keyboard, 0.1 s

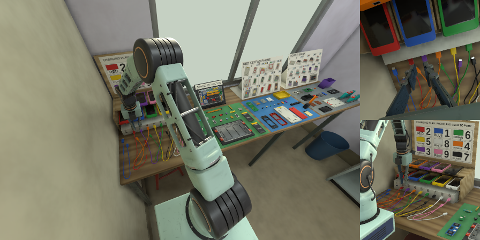R -269 625 515, -7 100 5, 94 5 33, 22. Base. Camera 708, 0 74 68, 100 0 0

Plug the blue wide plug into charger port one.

> a21 f4 s11 j1
